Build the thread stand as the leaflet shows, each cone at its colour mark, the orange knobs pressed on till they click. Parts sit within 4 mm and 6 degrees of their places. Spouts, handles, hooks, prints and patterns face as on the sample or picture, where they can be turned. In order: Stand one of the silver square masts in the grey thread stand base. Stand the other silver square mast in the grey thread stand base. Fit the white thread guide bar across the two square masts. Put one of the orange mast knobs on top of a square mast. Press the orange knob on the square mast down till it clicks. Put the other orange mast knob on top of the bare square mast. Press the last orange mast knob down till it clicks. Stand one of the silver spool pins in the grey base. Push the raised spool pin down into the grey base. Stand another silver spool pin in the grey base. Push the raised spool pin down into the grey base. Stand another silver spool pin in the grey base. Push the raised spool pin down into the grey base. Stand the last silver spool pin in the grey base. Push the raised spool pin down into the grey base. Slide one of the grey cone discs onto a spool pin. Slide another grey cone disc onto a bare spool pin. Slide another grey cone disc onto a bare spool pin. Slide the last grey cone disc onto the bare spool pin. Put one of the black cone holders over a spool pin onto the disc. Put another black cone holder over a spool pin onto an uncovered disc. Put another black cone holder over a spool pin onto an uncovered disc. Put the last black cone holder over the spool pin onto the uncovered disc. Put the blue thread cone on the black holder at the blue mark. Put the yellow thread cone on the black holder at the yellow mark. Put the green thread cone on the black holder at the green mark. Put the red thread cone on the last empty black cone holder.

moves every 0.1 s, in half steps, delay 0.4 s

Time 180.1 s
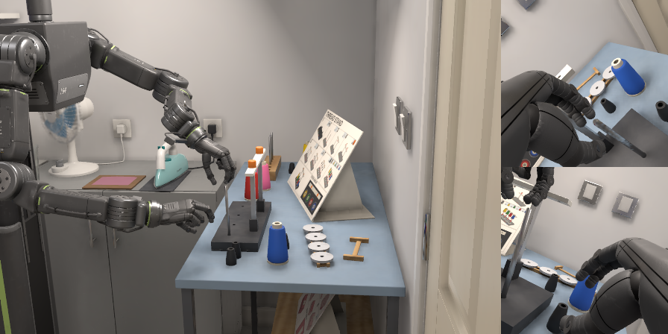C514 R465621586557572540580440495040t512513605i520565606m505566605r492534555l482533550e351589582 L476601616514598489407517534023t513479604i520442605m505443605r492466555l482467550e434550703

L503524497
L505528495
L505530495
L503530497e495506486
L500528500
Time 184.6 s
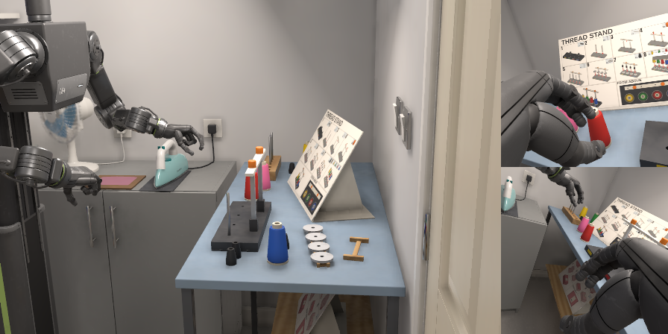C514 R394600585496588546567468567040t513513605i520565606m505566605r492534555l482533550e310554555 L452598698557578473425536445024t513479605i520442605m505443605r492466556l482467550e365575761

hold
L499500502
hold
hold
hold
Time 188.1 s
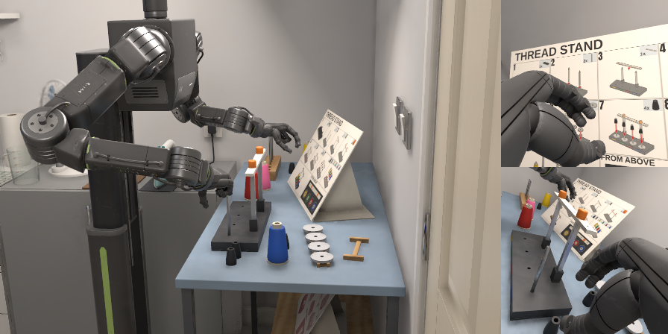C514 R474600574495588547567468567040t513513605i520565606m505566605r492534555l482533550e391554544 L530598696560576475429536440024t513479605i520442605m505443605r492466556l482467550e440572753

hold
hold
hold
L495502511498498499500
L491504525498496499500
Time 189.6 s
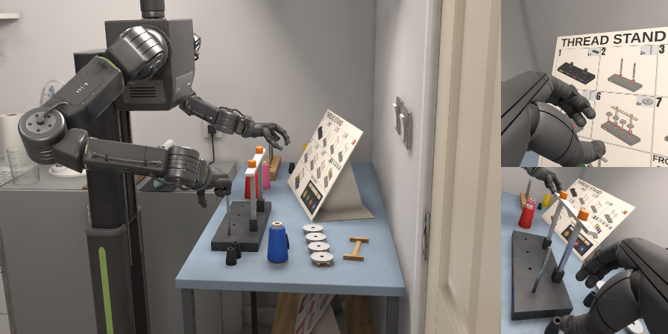C514 R474600575496588547567468567040t513513605i520565606m505566605r492534555l482533550e391554544 L522601720568570478442533425024t513479605i520442605m505443605r492466556l482467550e427554764

L444532621477456485500e383546389
L440538620477456485500e402554375
L435544621477456487500e422560369
L435550621477458487500e449564370
L440556620477460487500e477570380
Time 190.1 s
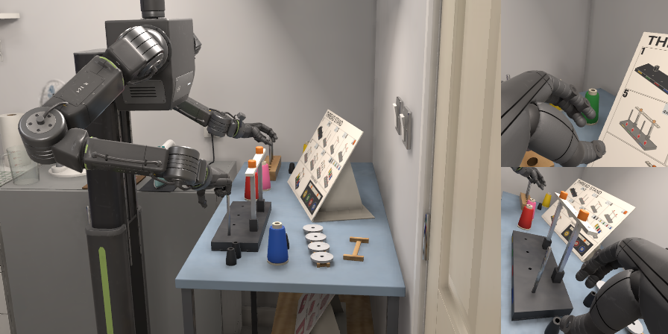C514 R474600575496588547567468567040t513513605i520565606m505566605r492534555l482533550e391554544 L513604746580559487469523408024t513479605i520442605m505443605r492466556l482467550e406554754

L450560615478464488500e505572398
L472562602482470491500
L493560585488476492500
L510550561491482495500
L518538540
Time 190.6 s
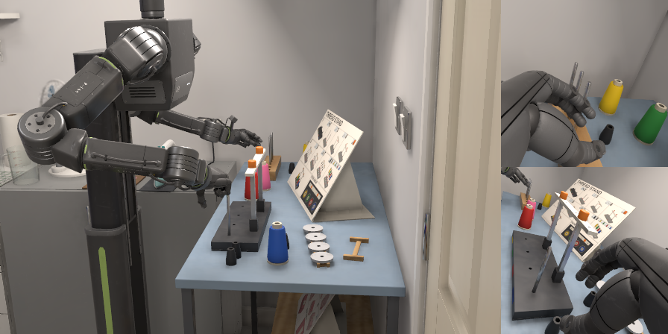C514 R474600574496588547567468567040t513513605i520565606m505566605r492534555l482533550e391554544 L500614774587550503500507400024t513479605i520442605m505443605r492466556l482467550e397566730

L515522521496494499500
hold
hold
hold
hold
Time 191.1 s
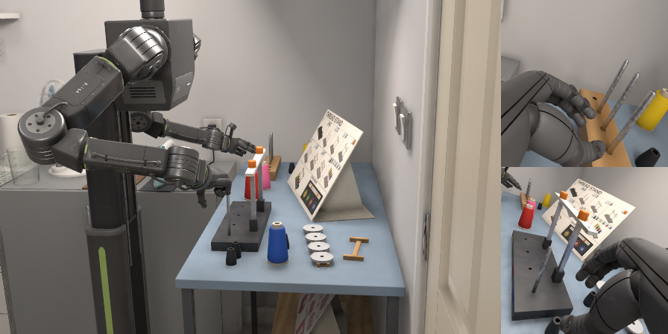C514 R474600575496588547567468567040t513513605i520565606m505566605r492534555l482533550e391554544 L500623786588547510511501401024t513479605i520442605m505443605r492466556l482467550e405575727

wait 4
L508504500
L518508501e518512497
L532512503e533522493
L545518504499498502500e544530491
L551520504
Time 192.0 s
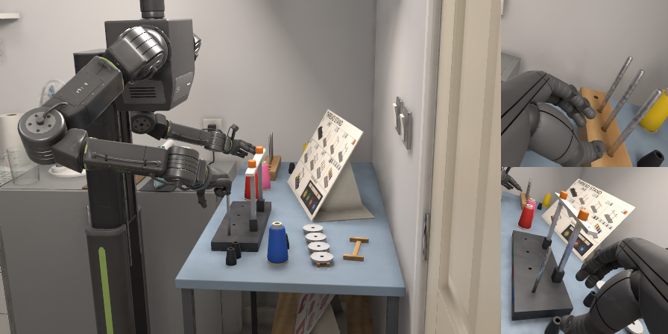C514 R474600575496588547567468567040t513513605i520565606m505566605r492534555l482533550e391554544 L501623787588547510512500401024t513479605i520442605m505443605r492466556l482467550e405575727

L551520504t500497500i500503500m500502500
L543518503t500495500i500505500m500505500
L532514503t500495500i500505500
Lt500495500i500505500m500505500
Lt500496500i500505500m500505500
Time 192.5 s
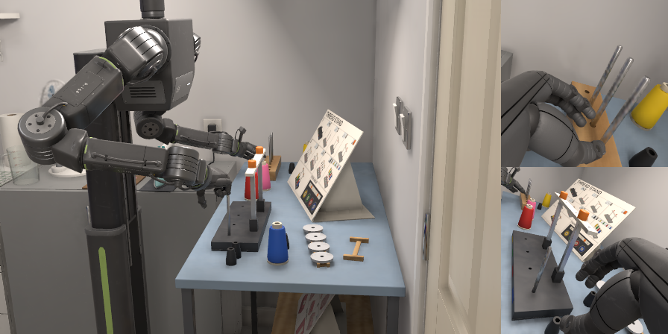C514 R474600575496588547567468567040t513513605i520565606m505566605r492534555l482533550e391554544 L511627787587548511512500401021t513477605i520444605m505444605r492466556l482467550e414581726

Lt500496500i500506500m500505500
L501500502t500495500i500506500m500505500
Lt500495500i500506500m500505500
Lt500499500m500501500
L500500500t500494498i499503499m500502499r500500499l500500499
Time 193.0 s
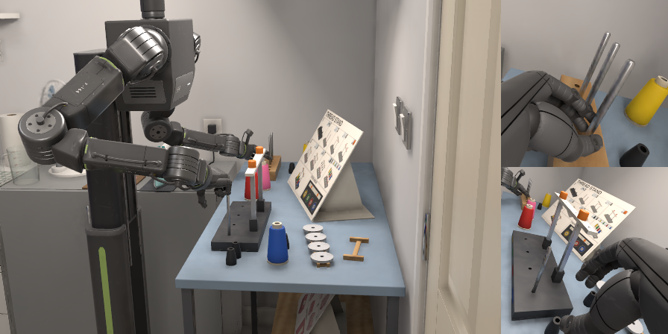C514 R474600575496588547567468567040t513513605i520565606m505566605r492534555l482533550e391554544 L514629788587548511513500401007t513471605i520451606m505451605r492466556l482467550e418583726

Lt500491497i499503498m500502498r500500497l501500498
hold
Lt501490497i499505498m499505498l501500498
L500494500r500500498l500500498
L500482500r500500498l500500498
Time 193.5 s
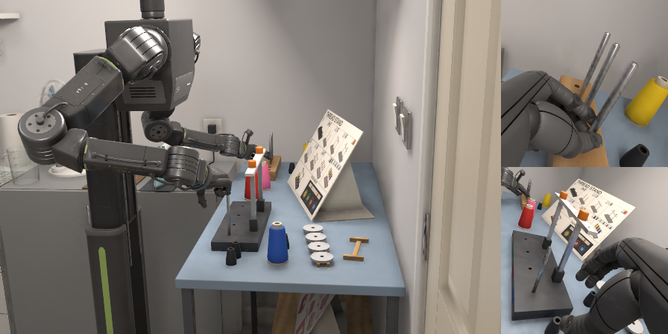C514 R474600575496588547567468567040t513513605i520565606m505566605r492534555l482533550e391554544 L514629788587548511513500401003t513470605i520454606m506453605r492466554l482467549e418583726

L501464502
L501442502502502501500r500500498l500500498
L497428495502506501500
L490422485502512501500
L475434462501520502500
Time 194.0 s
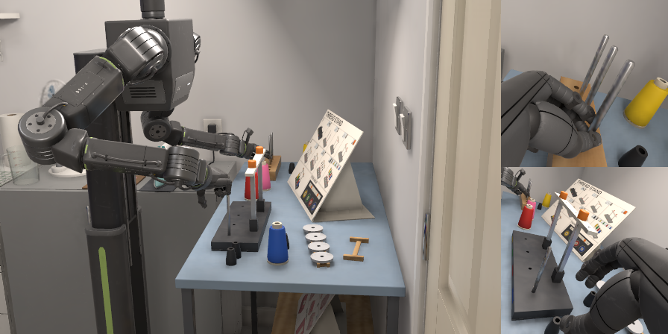C514 R474600575496588547567468567040t513513605i520565606m505566605r492534555l482533550e391554544 L514625788587548511513500401002t513469605i520454606m505453605r492466551l482467546e416581728

L459452439501528502500r500499499l500499499e426452496
L444474416503536503500e419454471
L435492399505542504500
L434504393505546504500
L437514391505548504500
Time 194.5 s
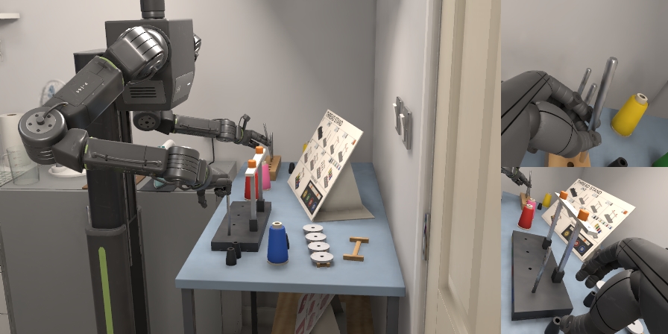C514 R474600575496588547567468567040t513513605i520565606m505566605r492534555l482533550e391554544 L509612781587549501501501400002t513469605i520455606m505454605r492466549l482466544e406572734

L440518394505550504500
L446522396505550505500
L450522397505550505500
L456522397505550505500
L460520396505550505500
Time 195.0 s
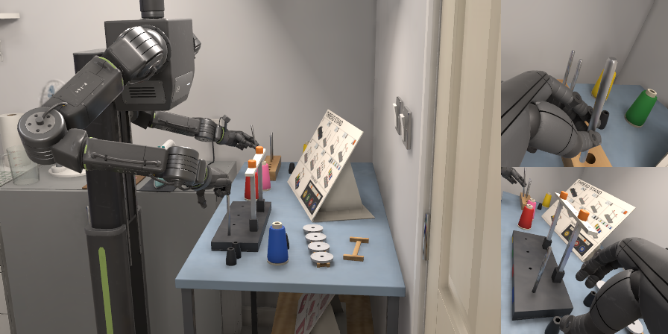C514 R474600574496588547567468567040t513513605i520565606m505566605r492534555l482533550e391554544 L497613761583552479473505404002t513469605i520455606m505454605r492465549l482466544e391564724

L465518395505552505500e480474497
L472516393503552505500
L476514392503550505500
L481512389505550505500
L485508388505550505500
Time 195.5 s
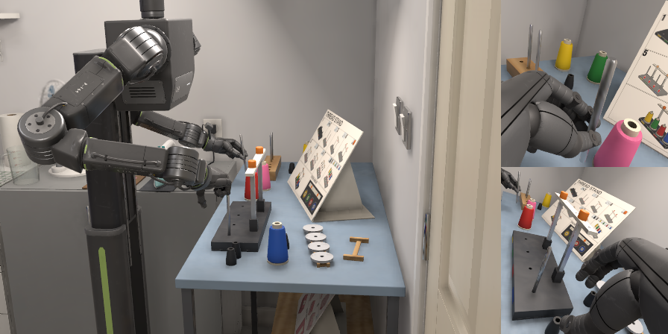C514 R474600574496588547567468567040t513513605i520565606m505566605r492534555l482533550e391554544 L488617739569556455442507419002t513469605i520455606m505454605r492465549l482466544e384557719

L488504385505552505500
L493500384505552505500
L496498379504552507500
L502494374504550507500
L505488369505550505500
